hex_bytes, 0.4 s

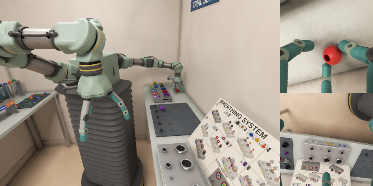R -135 246 384, 0 100 0, 31 0 95, 142, tips 0 -82 147, 71 41 147, -71 41 147. L 346 560 1356, 1 100 0, -20 0 98, 47, tips 0 32 146, 27 -16 147, -28 -16 147. Base. Camera 583, -2 39 92, 100 5 0

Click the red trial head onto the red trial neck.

8008008008008008000008008008008008008008008008007DA80D8117FF80672EAA0800800800800800800800800800800800800
